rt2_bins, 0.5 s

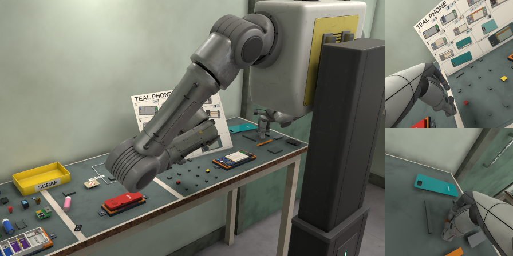R 486 -433 4, 6 7 -100, 75 -66 0, 0, tips 18 39 123, 19 63 124, 7 47 78, -11 44 69. L 406 154 97, 0 0 -100, -100 3 0, 7, tips 17 -34 122, 18 -68 123, 7 -47 80, -11 -43 72. Base. Camera -518 901 697, 69 -62 -37, -66 -75 2

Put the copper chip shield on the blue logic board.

0 128 129 145 128 128 129 255 128 128 128 128 128 128 128 128 127 128 128 127 128 128 128 128 128 128 236 128 128 128 128 128 128 128 128 128 128 128 128 128 128 128
